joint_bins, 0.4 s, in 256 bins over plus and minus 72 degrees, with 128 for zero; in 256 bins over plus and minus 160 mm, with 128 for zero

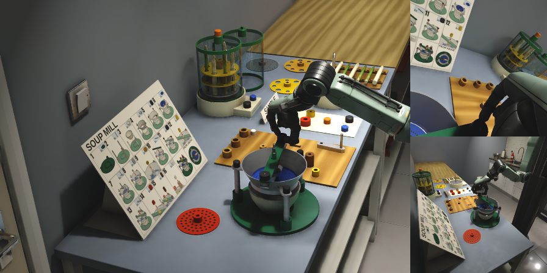R joints -14 2 114 -27 -88 40, 562 35 166, 2 -1 -100, 84 -54 2, 16, tips 23 31 129, 23 80 130, 8 53 76, -13 51 68. Torso joints 826. Base. Camera -67 1457 1059, 46 -74 -49, -86 -50 -6

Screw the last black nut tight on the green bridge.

144 124 132 163 143 74 33 128 128 129 128 129 129 128 128 135 128 127 134 128 128 128 128
